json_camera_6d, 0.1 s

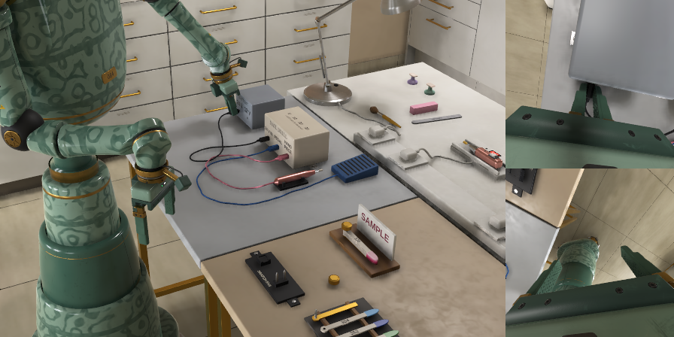R -209 120 1537, 1 86 51, -37 48 -80, 110. L -65 -191 2299, 23 78 58, 43 45 -78, 13. Base. Camera 1044, -1 -86 -51
{"right": {"position": [-0.209, 0.120, 1.537], "rotation": [0.931, 0.179, -0.319, -0.365, 0.478, -0.799], "gripper": 0.110}, "left": {"position": [-0.065, -0.191, 2.299], "rotation": [0.872, -0.432, 0.229, 0.430, 0.454, -0.780], "gripper": 0.013}, "base": [0.000, 0.000, 0.000]}

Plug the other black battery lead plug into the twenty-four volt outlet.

{"right": {"position": [-0.208, 0.120, 1.537], "rotation": [0.931, 0.179, -0.318, -0.365, 0.477, -0.799], "gripper": 0.110}, "left": {"position": [-0.057, -0.194, 2.302], "rotation": [0.873, -0.438, 0.215, 0.422, 0.456, -0.783], "gripper": 0.001}, "base": [0.000, 0.000, 0.000]}
